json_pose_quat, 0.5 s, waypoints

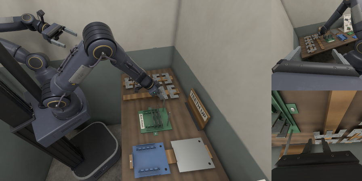R 544 -415 912, 49 -33 -81, 55 84 0, 32. L 263 61 1241, 53 -74 -43, -84 -52 -14, 110. Base. Camera 95 -754 1508, 42 57 -70, 75 -66 -8
{"right": {"position": [0.544, -0.415, 0.912], "rotation": [0.299, 0.273, 0.910, -0.090], "gripper": 0.032}, "left": {"position": [0.263, 0.061, 1.241], "rotation": [0.208, 0.720, -0.441, 0.494], "gripper": 0.110}, "base": [0.000, 0.000, 0.000]}

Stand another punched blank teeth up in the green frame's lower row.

{"right": {"position": [0.541, -0.414, 0.890], "rotation": [0.299, 0.274, 0.910, -0.090]}, "left": {"rotation": [0.208, 0.719, -0.441, 0.495]}}
